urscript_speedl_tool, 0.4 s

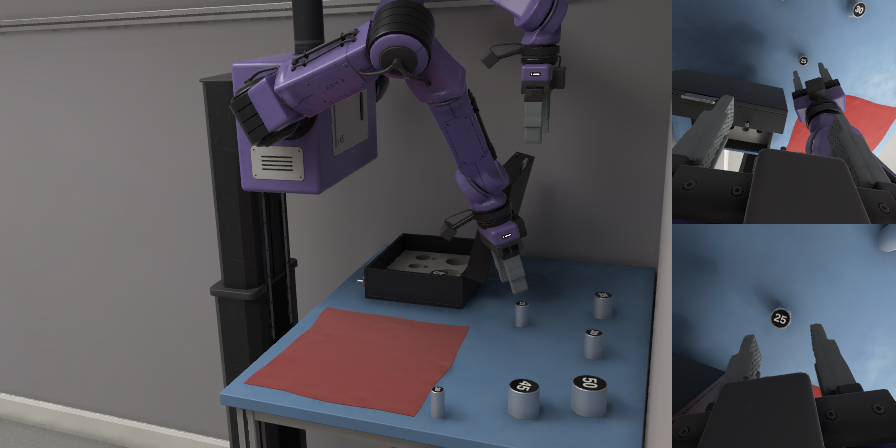R 305 511 1312, 29 96 4, 13 0 -99, 51. L 355 244 1363, 0 100 0, -37 0 -93, 94. Base. Camera 608, -1 28 96, 100 5 0

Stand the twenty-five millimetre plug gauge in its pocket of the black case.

speedl(in_tool([0.005, 0.001, 0.031, 0.00, 0.00, 0.00]), a=5) # right
rq_move(117) # right
speedl(in_tool([0.000, 0.000, 0.000, 0.00, 0.00, 0.00]), a=5) # left
rq_move(0) # left
set_base([0.000, 0.000, 0.000])
